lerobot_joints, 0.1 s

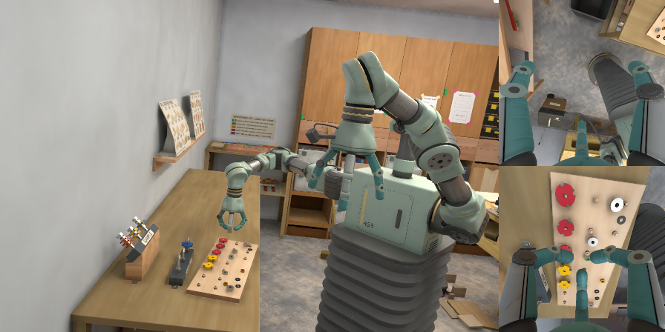R joints 81 107 -89 118 -122 98 58, 244 -553 110, 0 -1 -100, -23 97 -1, 28, tips 0 -22 132, 19 11 132, -19 11 132. L joints 132 -1 -129 24 -103 152 -132, 562 113 503, 0 0 -100, 0 -100 0, 142, tips 0 82 147, 71 -41 147, -71 -41 147. Torso joints 410. Base. Camera 1254 513 711, -69 -69 -22, -72 69 10
{"right_j1.pos": 81.2, "right_j2.pos": 106.9, "right_j3.pos": -88.9, "right_j4.pos": 118.3, "right_j5.pos": -121.9, "right_j6.pos": 98.4, "right_j7.pos": 58.3, "right_grip.pos": 19, "right_thumb_x.pos": 0.0, "right_thumb_y.pos": -21.9, "right_thumb_z.pos": 132.5, "right_index_x.pos": 18.7, "right_index_y.pos": 11.1, "right_index_z.pos": 132.4, "right_middle_x.pos": -18.7, "right_middle_y.pos": 10.7, "right_middle_z.pos": 132.1, "left_j1.pos": 132.1, "left_j2.pos": -0.9, "left_j3.pos": -129.2, "left_j4.pos": 24.2, "left_j5.pos": -102.5, "left_j6.pos": 152.4, "left_j7.pos": -132.4, "left_grip.pos": 100, "left_thumb_x.pos": 0.0, "left_thumb_y.pos": 82.0, "left_thumb_z.pos": 146.6, "left_index_x.pos": 71.1, "left_index_y.pos": -41.1, "left_index_z.pos": 146.5, "left_middle_x.pos": -71.1, "left_middle_y.pos": -41.0, "left_middle_z.pos": 146.5, "t1.pos": 409.6, "forward.pos": 0.0, "left.pos": 0.0, "turn_left.pos": 0.0}

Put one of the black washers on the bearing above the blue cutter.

{"right_j1.pos": 80.2, "right_j2.pos": 116.2, "right_j3.pos": -95.4, "right_j4.pos": 128.7, "right_j5.pos": -122.8, "right_j6.pos": 90.6, "right_j7.pos": 51.6, "right_grip.pos": 19, "right_thumb_x.pos": 0.0, "right_thumb_y.pos": -21.6, "right_thumb_z.pos": 132.4, "right_index_x.pos": 18.9, "right_index_y.pos": 11.4, "right_index_z.pos": 132.6, "right_middle_x.pos": -19.0, "right_middle_y.pos": 10.8, "right_middle_z.pos": 132.3, "left_j1.pos": 132.0, "left_j2.pos": -0.8, "left_j3.pos": -129.1, "left_j4.pos": 24.2, "left_j5.pos": -102.5, "left_j6.pos": 152.2, "left_j7.pos": -132.3, "left_grip.pos": 100, "left_thumb_x.pos": 0.0, "left_thumb_y.pos": 82.0, "left_thumb_z.pos": 146.6, "left_index_x.pos": 71.1, "left_index_y.pos": -41.1, "left_index_z.pos": 146.5, "left_middle_x.pos": -71.1, "left_middle_y.pos": -41.0, "left_middle_z.pos": 146.5, "t1.pos": 409.9, "forward.pos": -0.1, "left.pos": -0.1, "turn_left.pos": 0.0}
